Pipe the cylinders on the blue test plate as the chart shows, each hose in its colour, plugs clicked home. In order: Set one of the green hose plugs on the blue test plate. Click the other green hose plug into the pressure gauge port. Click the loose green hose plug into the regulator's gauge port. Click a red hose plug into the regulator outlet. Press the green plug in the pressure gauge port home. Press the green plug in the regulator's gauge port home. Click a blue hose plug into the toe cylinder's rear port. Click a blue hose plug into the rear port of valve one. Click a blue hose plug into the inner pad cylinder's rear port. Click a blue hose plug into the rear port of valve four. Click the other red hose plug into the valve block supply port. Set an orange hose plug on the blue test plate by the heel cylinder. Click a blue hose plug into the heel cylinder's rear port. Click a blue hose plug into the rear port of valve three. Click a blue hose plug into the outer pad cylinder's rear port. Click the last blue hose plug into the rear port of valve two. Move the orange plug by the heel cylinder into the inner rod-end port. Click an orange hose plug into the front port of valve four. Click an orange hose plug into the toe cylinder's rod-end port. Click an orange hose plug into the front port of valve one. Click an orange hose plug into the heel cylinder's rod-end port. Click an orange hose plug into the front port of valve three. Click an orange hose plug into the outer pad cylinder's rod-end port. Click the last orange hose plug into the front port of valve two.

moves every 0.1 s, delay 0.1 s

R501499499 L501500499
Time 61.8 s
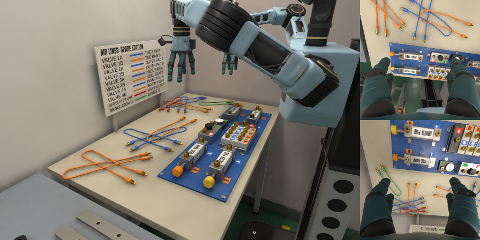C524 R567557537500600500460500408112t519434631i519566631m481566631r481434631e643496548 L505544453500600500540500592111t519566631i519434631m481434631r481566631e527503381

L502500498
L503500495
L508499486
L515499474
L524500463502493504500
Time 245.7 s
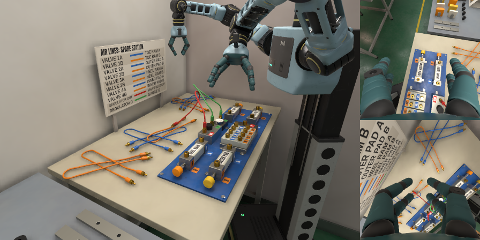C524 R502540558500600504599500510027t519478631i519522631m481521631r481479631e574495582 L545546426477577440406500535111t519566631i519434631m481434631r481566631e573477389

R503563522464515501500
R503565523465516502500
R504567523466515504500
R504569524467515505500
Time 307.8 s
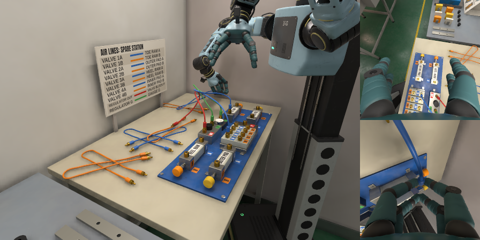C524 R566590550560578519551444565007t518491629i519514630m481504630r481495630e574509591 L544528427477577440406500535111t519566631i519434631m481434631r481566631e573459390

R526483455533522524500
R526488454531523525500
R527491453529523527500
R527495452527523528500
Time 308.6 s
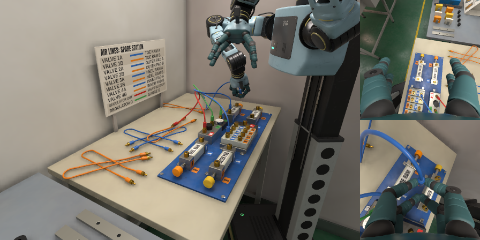C524 R581585520528581552596472492007t518491629i519514630m481504630r481495630e551506562 L544528426477577440406500535111t519566631i519434631m481434631r481566631e573459390

R532517448512515524500
R526521460507510516500
R517522474
R509518487
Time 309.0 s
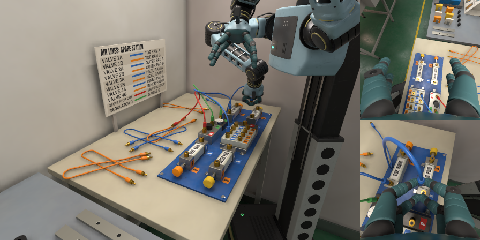C524 R590590505516578560597499474007t518491629i519514630m481504630r481495630e546514533 L544528426477577440406500535111t519566631i519434631m481434631r481566631e573459390

R504512495
R502507499
Rt500526484i500458467m500463466r500538467
Rt500521489i500464476m500468475r500533475
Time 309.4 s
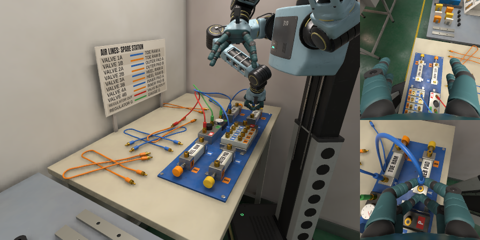C524 R592594503516579559596500473007t518491629i519514630m481504630r481495630e547518528 L544528426477577440406500535111t519566631i519434631m481434631r481566631e573459390

Rt500516493i500471483m500475483r500526483
Rt500512495i500476488m500480488r500520488
hold
R501501500501500499500i500477488
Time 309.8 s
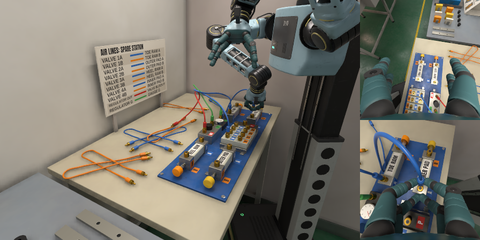C524 R592594502516579559596500473008t518490630i519514630m481504630r481494630e547518528 L544528426477577440406500535111t519566631i519434631m481434631r481566631e573459390

R500505497502500498500
R499509495504500497500
R498512494504500497500
R498511495503500498500
